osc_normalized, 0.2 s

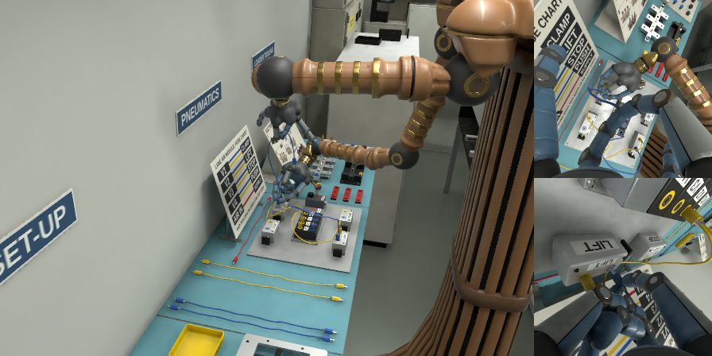R 644 -298 99, 36 73 -57, 22 53 82, 0, tips 0 29 136, 12 0 179, 0 -23 91, -15 1 180. L 624 -273 396, 0 -53 -85, -27 -82 51, 0, tips 0 6 163, 116 0 177, 0 -8 162, -127 0 172. Base. Camera 252 1447 1071, 22 -87 -44, -97 -26 2

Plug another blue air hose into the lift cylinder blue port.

[0.005, 0.002, -0.024, 0.000, 0.000, 0.000, 1.00, 0.000, 0.000, 0.000, 0.000, 0.000, 0.000, 0.000, 0.000, 0.000, 0.000, 0.000, 0.000, 0.001, 0.002, -0.026, 0.000, 0.000, 0.000, 1.00, 0.000, 0.000, 0.000, 0.000, 0.000, 0.000, 0.000, 0.000, 0.000, 0.000, 0.000, 0.000, 0.000, 0.000, 0.000]
